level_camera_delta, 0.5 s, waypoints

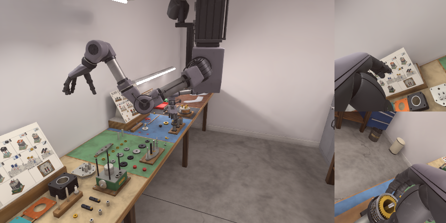R 64 690 1630, 0 100 0, 14 0 -99, 47, tips 15 14 125, 23 76 125, 5 76 125, -12 42 59, -27 39 54. L -402 248 938, 0 100 0, 99 0 -13, 96, tips 15 12 123, 26 -105 124, 5 -106 125, -16 -106 122, -40 -102 103. Base. Camera 1618, 0 35 94, 100 0 0

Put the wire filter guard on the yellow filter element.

R500500500500500500510t500494500i500505500m500505500r500500500l500500500 L500500500 B500500500
